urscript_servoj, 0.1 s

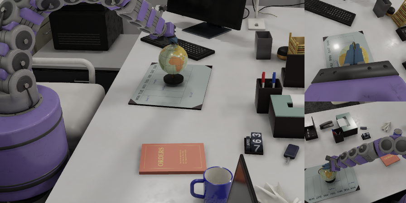R joints -10 12 27 23 -143 1 -110, 735 -70 207, 77 13 -62, 36 -89 27, 5. Torso joints 33. Camera -451 -1176 805, 60 64 -48, 71 -70 -5
servoj([-0.1698, 0.2146, 0.4666, 0.4026, -2.4990, 0.0113, -1.9205])
rq_move(240)
set_torso([0.033])

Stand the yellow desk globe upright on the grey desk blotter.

servoj([-0.1910, 0.2163, 0.4931, 0.4006, -2.5209, 0.0146, -1.9390])
rq_move(255)
